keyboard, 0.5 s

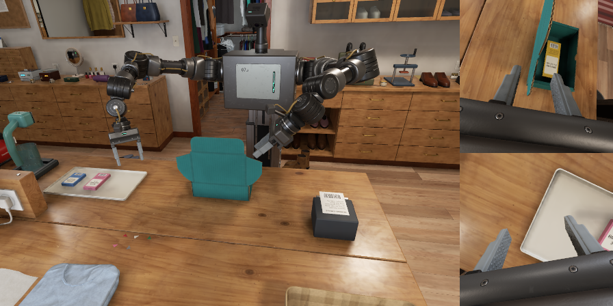R -414 525 979, 16 94 -30, -89 1 -45, 78. L 79 421 829, -69 71 14, 17 -3 98, 44. Base. Camera 638, -2 46 89, 100 3 0

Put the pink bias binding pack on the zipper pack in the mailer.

R> a83 f3 w6 e21
